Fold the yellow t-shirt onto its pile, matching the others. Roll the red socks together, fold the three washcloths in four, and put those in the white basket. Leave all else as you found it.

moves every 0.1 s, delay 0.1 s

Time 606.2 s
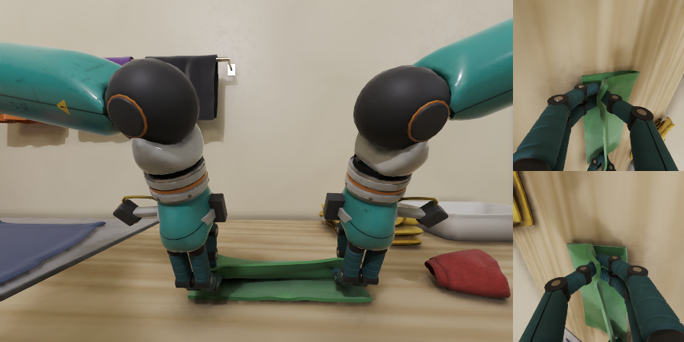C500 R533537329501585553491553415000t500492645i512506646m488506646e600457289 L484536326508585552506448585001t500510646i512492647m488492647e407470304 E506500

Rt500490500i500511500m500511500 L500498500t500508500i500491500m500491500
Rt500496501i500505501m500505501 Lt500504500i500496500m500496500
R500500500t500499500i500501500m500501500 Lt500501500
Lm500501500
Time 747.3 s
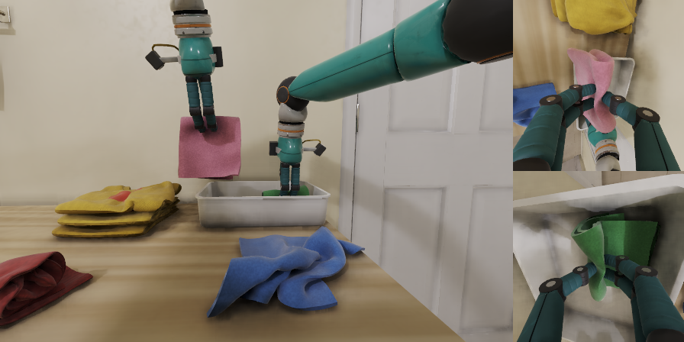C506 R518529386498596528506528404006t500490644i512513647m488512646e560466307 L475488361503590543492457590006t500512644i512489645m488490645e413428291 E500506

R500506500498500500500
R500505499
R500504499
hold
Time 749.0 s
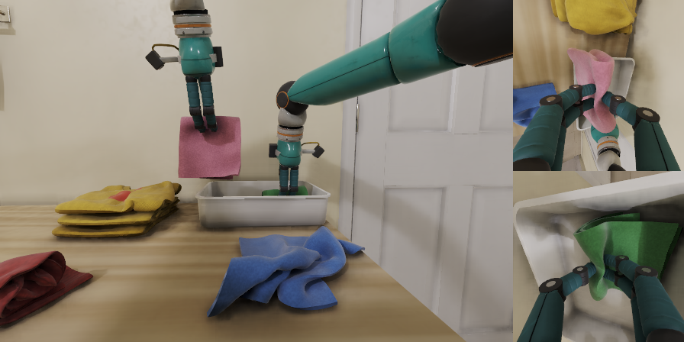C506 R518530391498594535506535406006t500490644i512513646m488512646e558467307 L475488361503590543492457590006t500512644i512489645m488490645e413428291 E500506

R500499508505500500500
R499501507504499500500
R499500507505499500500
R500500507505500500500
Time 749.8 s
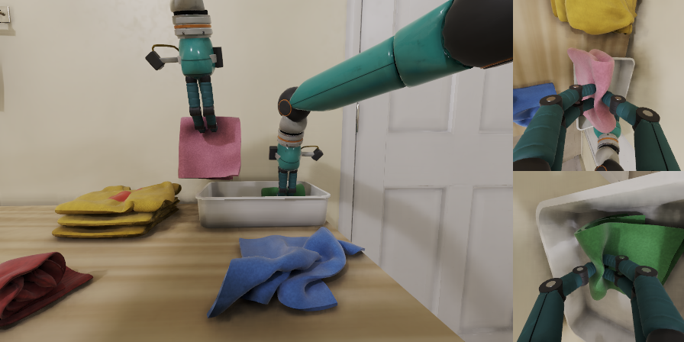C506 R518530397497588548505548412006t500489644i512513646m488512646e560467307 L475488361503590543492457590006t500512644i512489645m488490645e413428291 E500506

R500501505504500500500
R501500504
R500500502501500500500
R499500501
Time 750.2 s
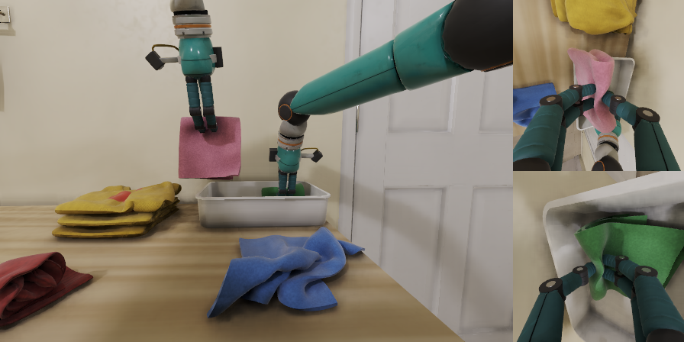C506 R518530400497585552505552415006t500489644i512513646m488511646e560468307 L475488361503590543492457590006t500512644i512489645m488490645e413428291 E500506

hold
hold
hold
R500498499
R500495498
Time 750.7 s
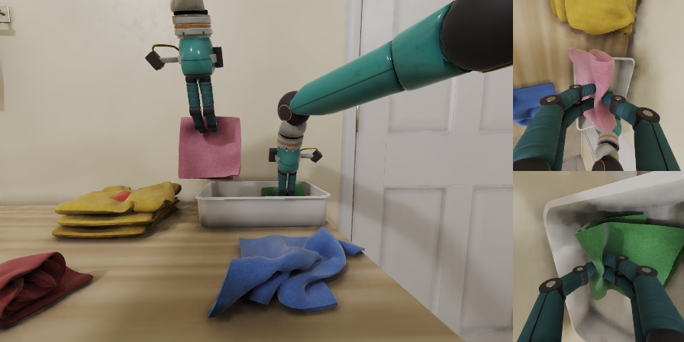C506 R518530400497585552505552415006t500489644i512513646m488511646e559468307 L475488361503590543492457590006t500512644i512489645m488490645e413428291 E500506

R501493497
R501492497
R500490497 L499500500
R500488496
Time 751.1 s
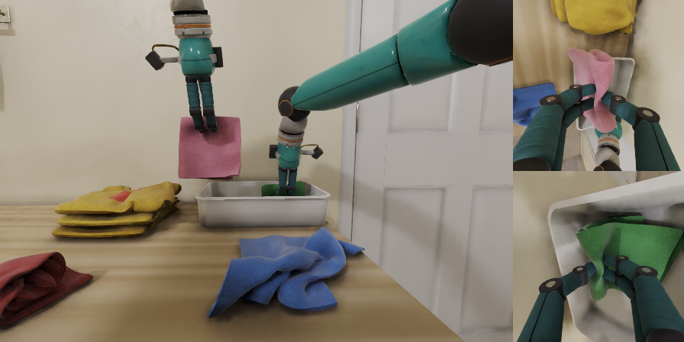C506 R518528399497585552505552415006t500489644i512513646m488511646e561466307 L475488361503590543492457590006t500512644i512489645m488490645e413428291 E500506

R500485495 L499500500
R501484494 L499500499
R501483493
R500482493 L499499500
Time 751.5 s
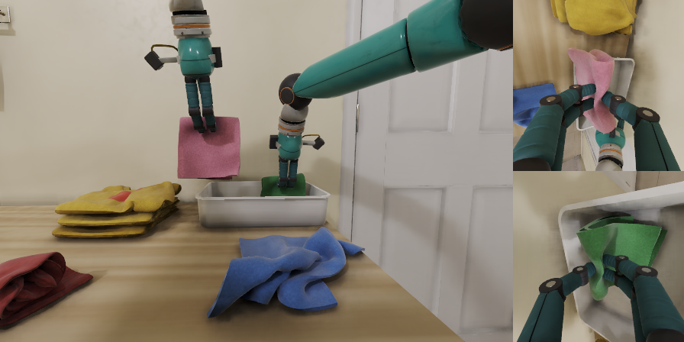C506 R518521396497585552505553415006t500489644i512513646m488511646e565461306 L475488361503590543492457590006t500512644i512489645m488490645e413428291 E500506

R500482494500502501500 L498499500
R501482493500504502500
R502481492500504503500e507485498 L498500500
R501480492499505504500 L498500499
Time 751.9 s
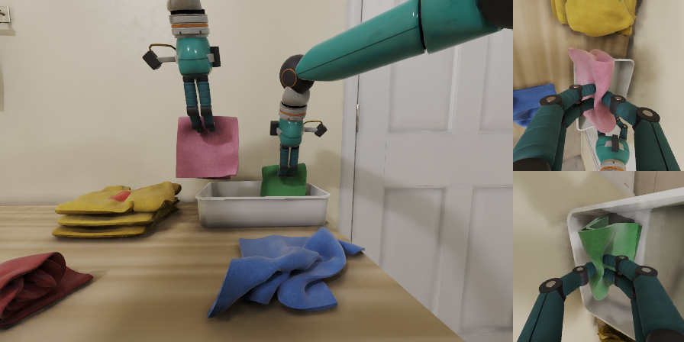C506 R518513394497585553502553415006t500489644i512513646m488512646e567457305 L474488361503590543492457590006t500512644i512489645m488490645e412428291 E500506

R501479492499506504500 L498500499
R501479492500506504500 L498499500
R501481493500507504500 L498500500
R502483493499507504500 L498500499
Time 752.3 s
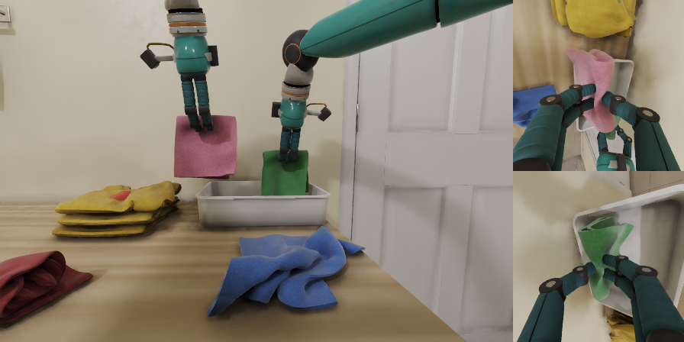C506 R519504390496585553492552415006t500489644i512513646m488512646e571451304 L473488361503590544492457590006t500512644i512489645m488490645e412428291 E500506

R501484494499507504500 L498500499
R501486495500507504500 L498499500
R500490496500508505500 L498499500
R501492497499509506500 L497500499
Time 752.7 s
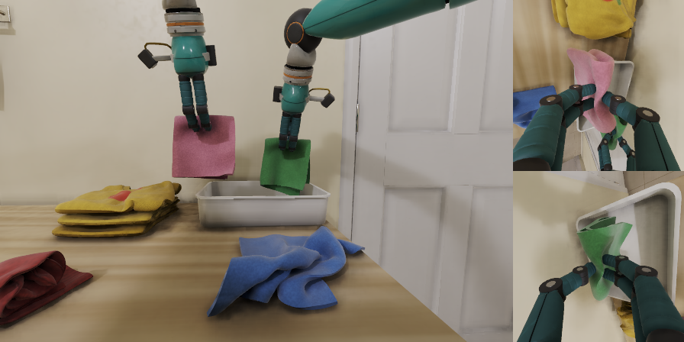C506 R519497388497585553479551416006t500489644i512513646m488512646e572448302 L472488361503590543492457590006t500512644i512489645m488490645e411428290 E500506

R501493497499511507500
R501494498500512508500e502494498 L498500500
R501495498500513508500 L498500500
R501495498500513508500 L497499500
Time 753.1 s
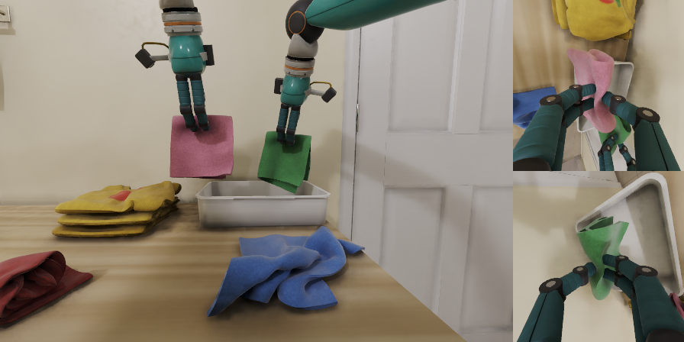C506 R519494386497585553461547421006t500489644i512513646m488512646e573446302 L471488360503590544492457590006t500512644i512489645m488490645e410429290 E500506

R500495498500513508500
R500495498500513508500 L498500499
R501496498500513508500 L498500499
R501496498500513509500 L497500500
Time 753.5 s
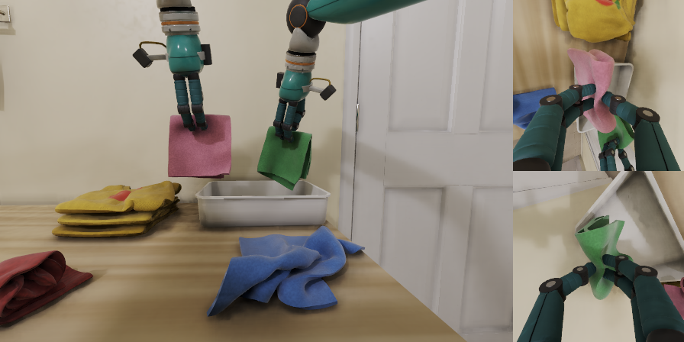C506 R520492386497584553441541431006t500489644i512512646m488512646e574445301 L470488360503590543492457590006t500512644i512489645m488490645e409429289 E500506

R500496499500512509500 L498500500500500501500
R501497499500512508500 L498500499
R501498499499513508500 L498499499
R500498499499513508500 L497499500
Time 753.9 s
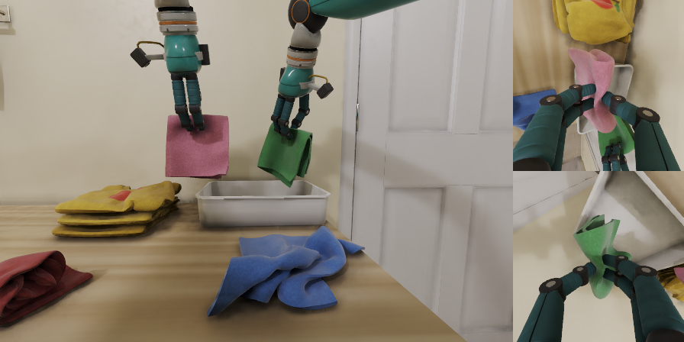C506 R520490385496584554422532446006t500489644i512512646m488512646e576445301 L469488360502590543492457590006t500512644i512489645m488490645e408429289 E500506

R500498499500513508500 L498500500
R500498499500513508500e501496498 L498500499
R501499500500513509500 L498500499
R500499500500512508500 L498500500
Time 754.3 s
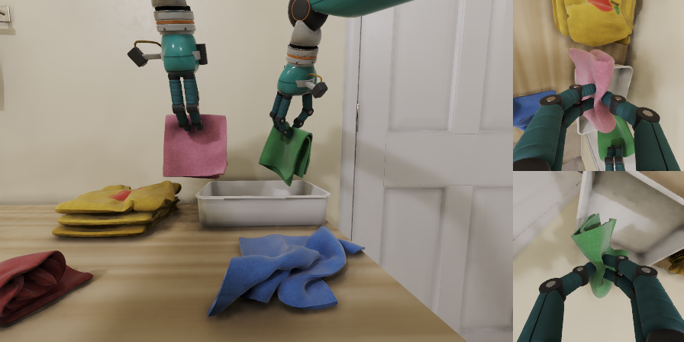C506 R520490385497584554411522461006t500489644i512512646m488512646e576444300 L468487360502590543492457590006t500512644i512489645m488490645e408429289 E500506

R501501500500507505500
R500500500
hold
hold
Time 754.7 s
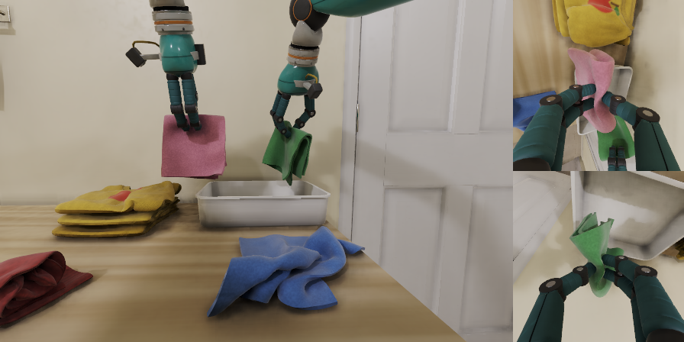C506 R520490385496583555405515471006t500489644i512512646m488512646e576444300 L468488360502590543492457590006t500512644i512489645m488490645e407429289 E500506

hold
hold
R500500500500506504500 L499500499
R500500500500512508500 L498500499
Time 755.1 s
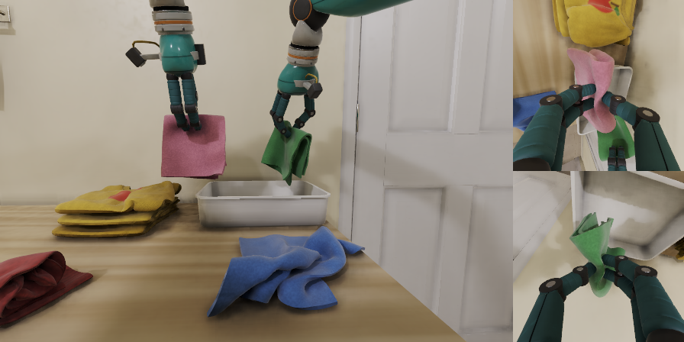C506 R520490385496583555406515471006t500489644i512512646m488512646e576444300 L468488360502590543492457590006t500512644i512489645m488490645e407429289 E500506

R500500500501514510500 L497499500
R500500500501514510500 L498499500
R500500501501514510500 L498500499
R500500501501513509500 L498500499
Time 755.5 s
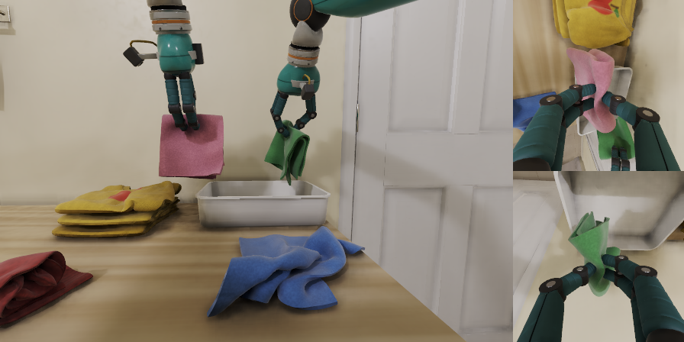C506 R520489385496582557401502490006t500489644i512512646m488512646e577445300 L467487360502590543492457590006t500512644i512489645m488490645e407429288 E500506

R500500501500513509500 L497500500
R500500501500513510500 L497500500
R500500501501513510500e501497499 L498500500
R500500501501514510500 L498499499
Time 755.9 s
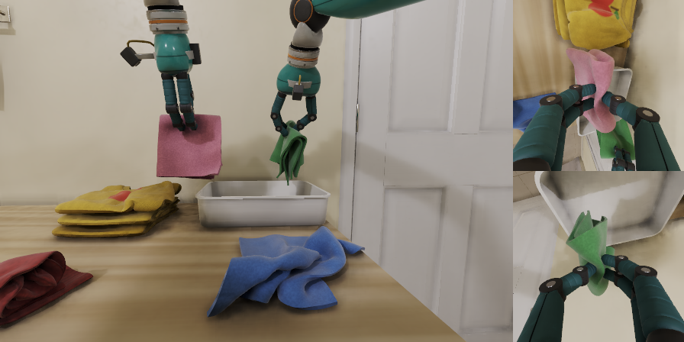C506 R520489385496581558401488510005t500489644i512512646m488512646e578446300 L466487360502590543492457590006t500512644i512489645m488490645e406429288 E500506

R500500501501514510500i500488495 L498499499
R500500501501513510500 L498500500
R501500501501513510500 L498500500
R501500501500512510500 L498500499
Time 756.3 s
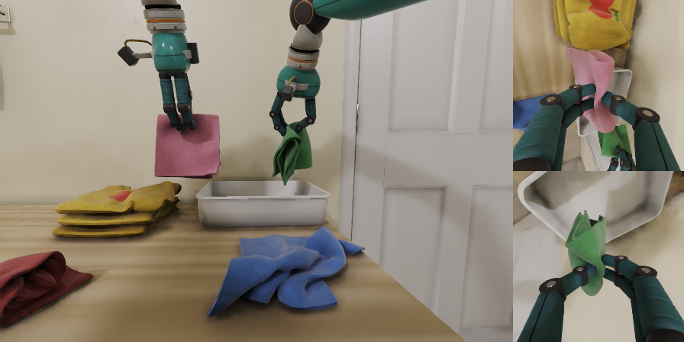C506 R520489386496580561408473529005t500489644i512512646m488512646e578445300 L465487359502590543492457590006t500512644i512489645m488490645e405429287 E500506

R500501501500512510500 L498500499
R499501501501512510500 L497499500501500500500e499496497
R499501501502511510500 L497500500
R500501501501511510500 L498500499
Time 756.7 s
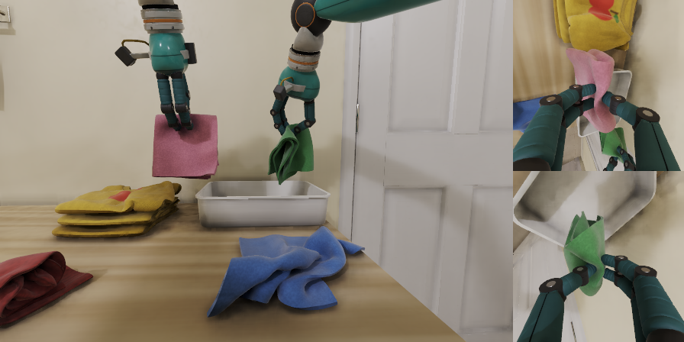C506 R520490386495578562421460545005t500489644i512512646m488512646e579446300 L464487359502590544492456590006t500512644i512489645m488490645e404429287 E500506

R500502502501512510500 L498500499
R499502502501512510500 L498500500
R499503501501511510500 L498500500
R500503501501511511500 L497500500
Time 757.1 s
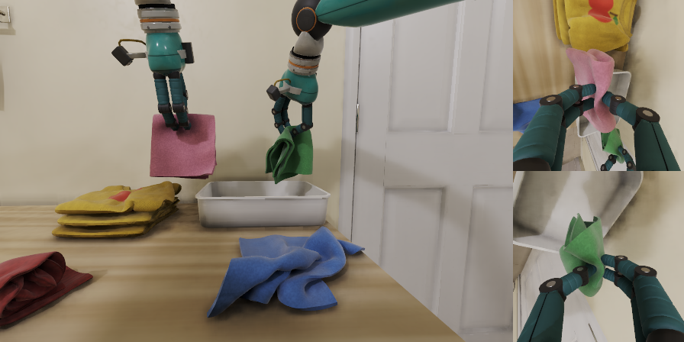C506 R520491387495576564437448557005t500489644i512511646m488512646e580448300 L463487359502590544492456590006t500512644i512489645m488490645e403428286 E500506

R500502502501512511500
R499503502501512510500 L498499499
R499503502501511509500 L498499499
R499503502501510509500e501500499 L498500499
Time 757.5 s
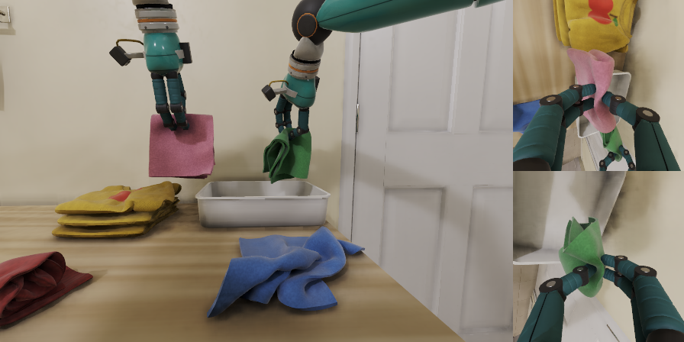C506 R520492388494574567457438566005t500490644i512511646m488512646e580450301 L462487359502590544492456590006t500512644i512489645m488490645e403429286 E500506

R500503502501509508500 L498500500
R500502501501508507500
R500502501501508507500 L499499500
R500503501501507506500 L498500499
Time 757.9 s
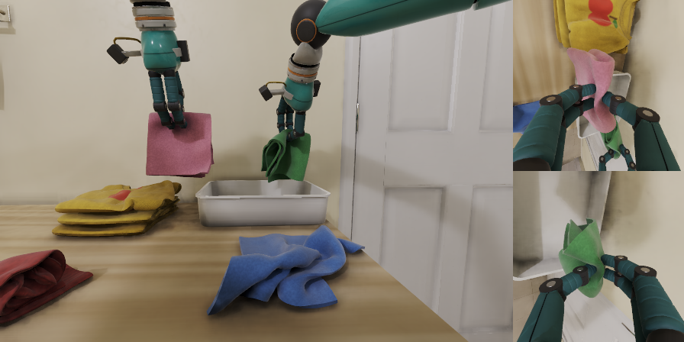C506 R519493389495572569476432570005t500490644i512511646m488512646e581450301 L461487359502590544492456590006t500512644i512489645m488490645e402428285 E500506

R499502501501506506500
R499501501500506505500 L499500500
R500501501500505504500
R500502501500504504500 L499500500
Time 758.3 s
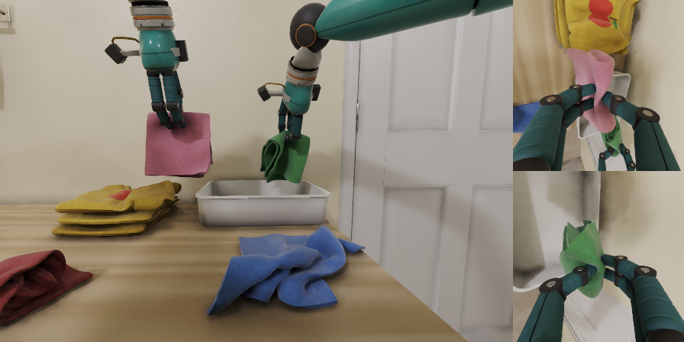C506 R519493389495572570487430571005t500490644i512511646m488512646e580451301 L460487359502590544492456590006t500512644i512489645m488490645e401429285 E500506

R500502501500503503500
R500501501501502502500
R500500500501502502500
R500500500500502502500
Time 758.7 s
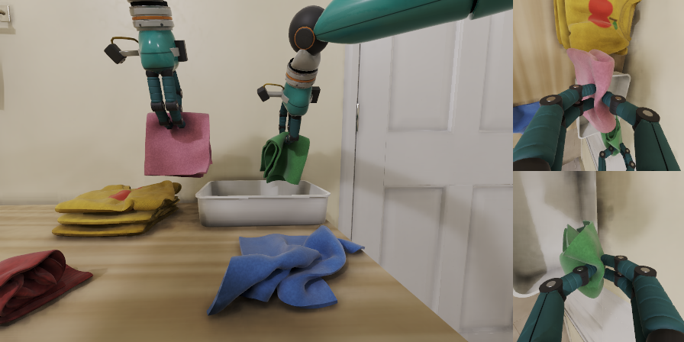C506 R519494389496571570494430571005t500490644i512511646m488512646e580452302 L460487359502590544492456590006t500512644i512489645m488490645e401429285 E500506

hold
hold
hold
R500500500
hold
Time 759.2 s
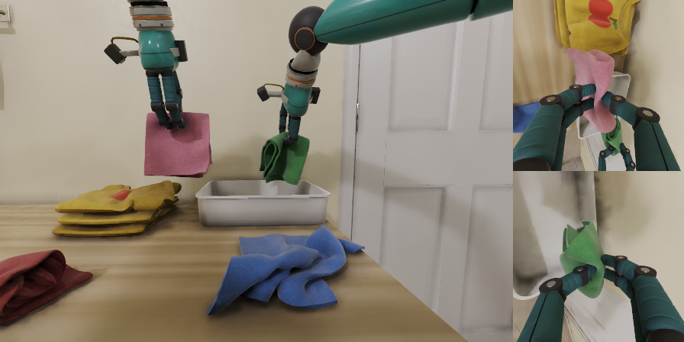C506 R519494389496571570496429571005t500490644i512511646m488512646e580452302 L460487359502590544492456590006t500512644i512489645m488490645e401429285 E500506

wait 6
R500500500499501500500
R500500499498501500500
R500500498496500500500
R500500497493500500500
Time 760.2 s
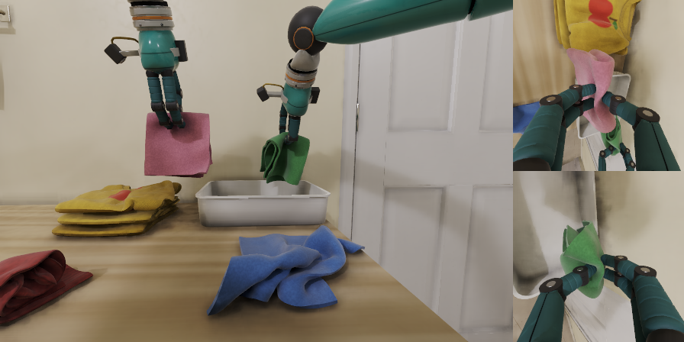C506 R519494389496572569496431572005t500490644i512511646m488512646e580452302 L460487359502590544492456590006t500512644i512489645m488490645e401429285 E500506

R500499497491500499500
R499500497491500499500
R500500496491500500500
R501500496490500500500
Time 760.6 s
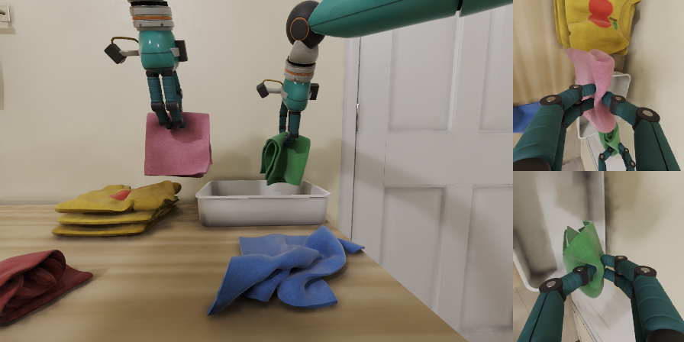C506 R519494388497580560496440580005t500489644i512511646m488511646e577452303 L460487359502590544492456590006t500512644i512489645m488490645e401429285 E500506

R500500497490500499500
R499500497491500499500
R499500496491500500500 L499500500
R501500496490500500500
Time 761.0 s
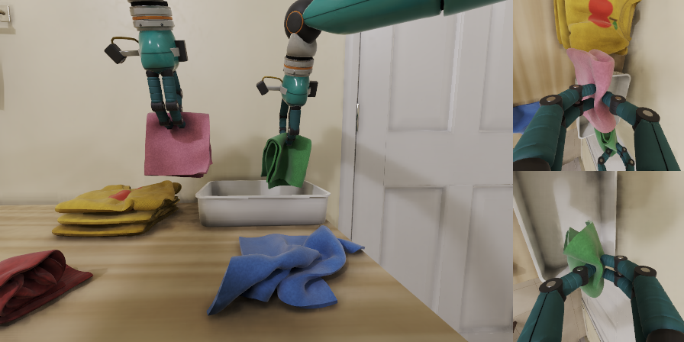C506 R519495386497588548495452587005t500489644i512511646m488511646e572451304 L460487359502590544492456590006t500512644i512489645m488490645e401429285 E500506

R500501497490500499500
R500501497491500499500
R500501497491500499500
R501500497491500499500
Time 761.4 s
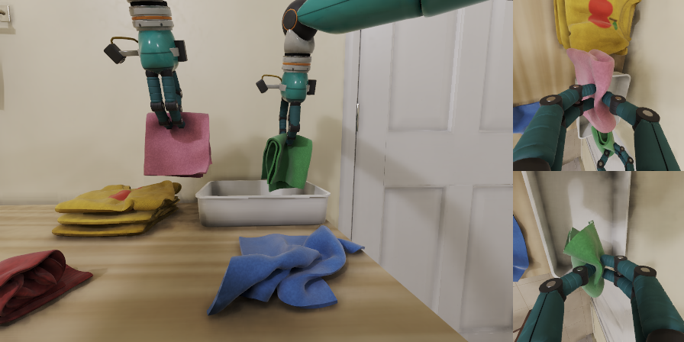C506 R519495384498594535495465593005t500489644i512510645m488511645e565451305 L460487359502590544492456590006t500512644i512489645m488490645e401429285 E500506

R500500497491500499500
R500500497492500499500
R500500498495500500500
R500500499497500500500
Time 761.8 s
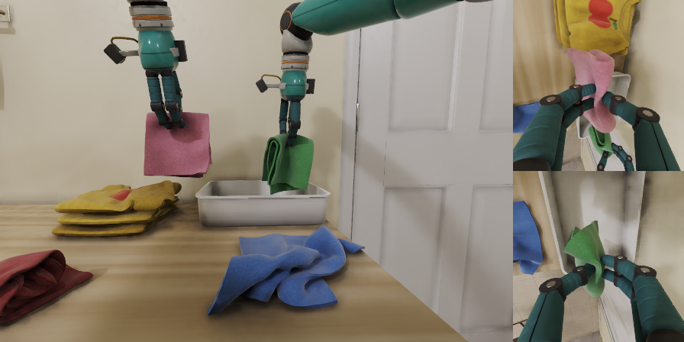C506 R519495383499597523494477597005t500489645i512510645m488511645e556452305 L460487359502590544492456590006t500512644i512489645m488490645e401429285 E500506

hold
hold
hold
hold
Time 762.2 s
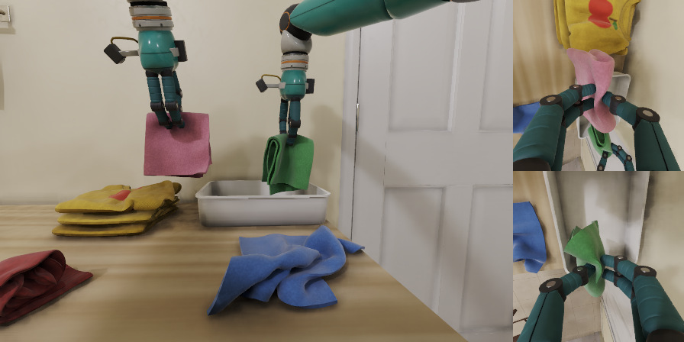C506 R519495382499598520494480598005t500489645i512510645m488510645e553452305 L460487359502590544492456590006t500512644i512489645m488490645e401429285 E500506

hold
hold
hold
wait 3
R500500499500501500500 L499500499
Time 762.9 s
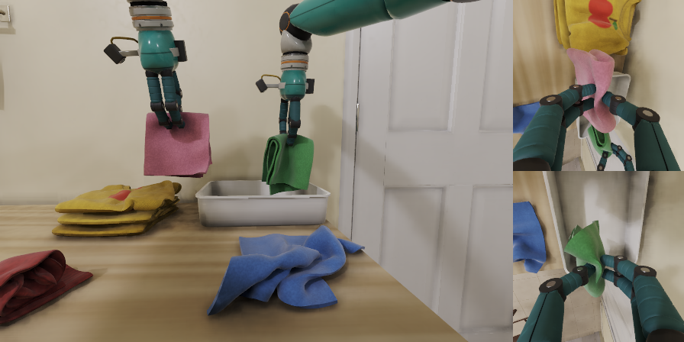C506 R519495382499598520494480598005t500489645i512510645m488510645e553452305 L460487359502590544492456590006t500512644i512489645m488490645e401429285 E500506

R500500499499502500500 L498499499499499500500
R500499499499502501500 L497499498499498500500
R499499499500503501500 L497499498499498499500
R499499498500504501500 L495499498499498499500
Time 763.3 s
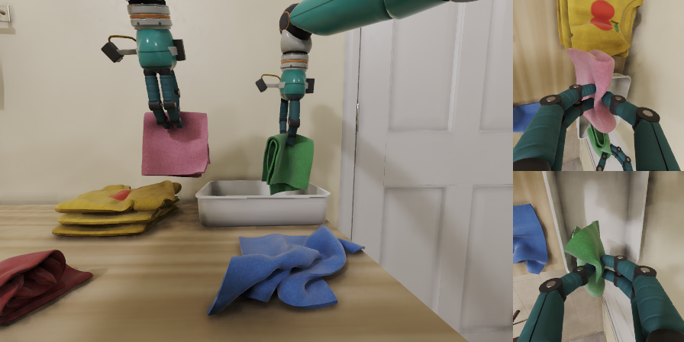C506 R519495382499598520497480598005t500489645i512510645m488511645e553452305 L459487358502590543490457590006t500512644i512489645m488490645e401429285 E500506

R499499497499504501500 L494499497499497499500
R499498497499505502500 L492498496498496499500
R498497497499506502500 L491498495498495499500
R498498496499507502500 L490498495498494499500
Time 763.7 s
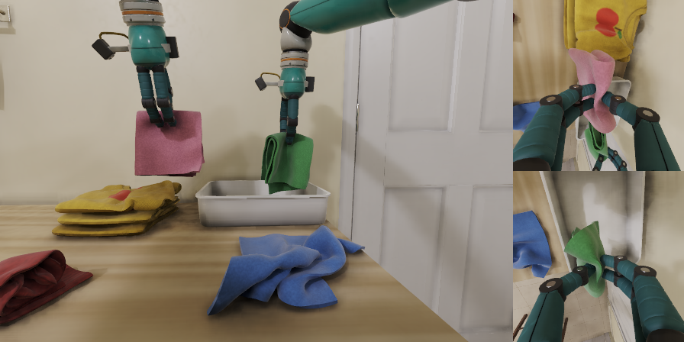C506 R519494381498598519505481598005t500489645i512510645m488511645e554451305 L456486357501591541485460590006t500512644i512489645m488490645e399429284 E500506

R497498496499508502500 L489498495497494498500
R498497496499509503500e506495499 L488497494496493498500e495497494
R496497495499510503500t500515493 L487497493496492498500e495496494
R496497495499511503500 L487497493496491498500
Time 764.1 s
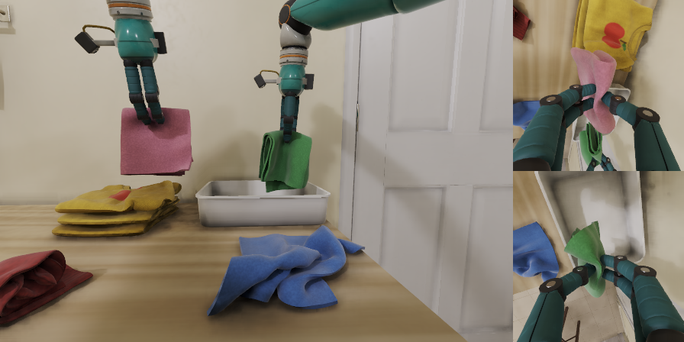C506 R518493379497598518518483597005t500489645i512510645m488511645e556450305 L451485354499593537475464590006t500512644i512489645m488490645e397428281 E500506

R495497495499512504500 L485498493496491497500
R495497495499512504500 L485498493496491497500
R495497495499512504500 L485497493496490498500
R495497496499512504500 L485497493496490498500
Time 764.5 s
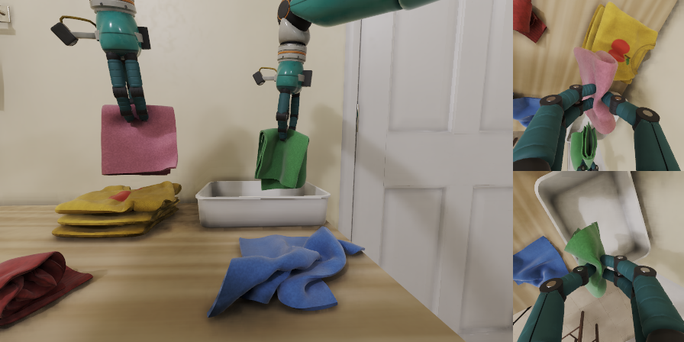C506 R515492377495598518535485592004t500489644i512510645m488511646e557450304 L444484351498595531461471587005t500512644i512489645m488490645e394429279 E500506

R495497496499512504500 L486497493495490497500
R494498497499512504500 L486497494495490497500
R494498498498512503500 L486498494496491497500
R493498498498512503500 L487498494496491498500
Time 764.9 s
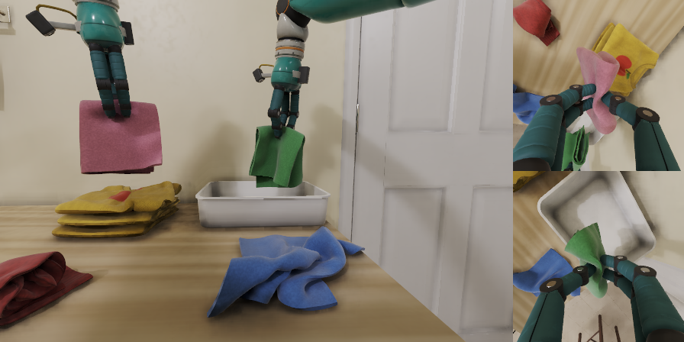C506 R513491375492598517555490583004t500489644i512510645m488511646e558449304 L437483347498597524446479581005t500512644i512489645m488490645e390429276 E500506

R493498498499512504500m500488495 L488498494496490498500
R494499499499511505500 L488498495496490497500e497498495
R494499500499510506500 L488498495496490497500
R493499500499509506500i500489496 L489497495496490497500m500510496
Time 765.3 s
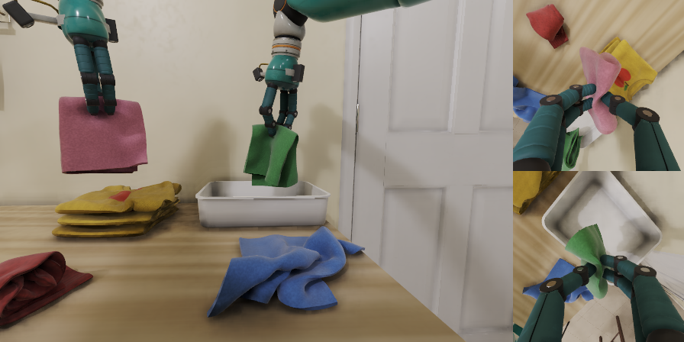C506 R510491375489598517567494574004t500489644i512510645m488511646e557449304 L433482345499598518435485574005t500512643i512489645m488490645e389429275 E500506

R492499500498509506500 L489498495496489498500
R492499500498509507500 L490498496497488498500
R492499500498508507500 L490498496498487499500
R492499500499508507500 L490498495499486499500e494505497
